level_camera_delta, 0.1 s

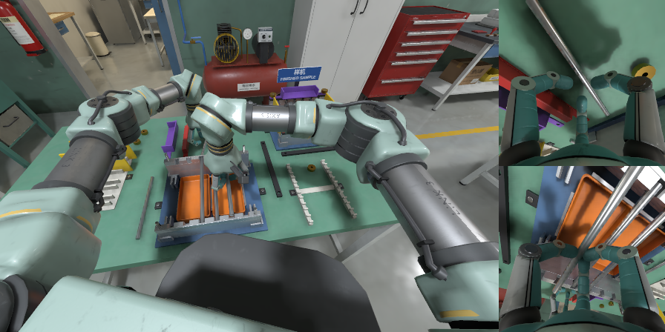R -69 444 334, -1 100 9, -99 0 -14, 6, tips 0 -15 131, 6 7 131, -6 7 130. L -194 511 592, 0 100 0, 100 0 -3, 30, tips 0 23 133, 20 -12 133, -20 -12 132. Base. Camera 1334, 0 75 66, 100 0 0

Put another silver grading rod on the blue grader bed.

R500506500500500500494t500509495i491492491m507492492 L500507500500500500501t500500500i500500500m500500500 B500500500
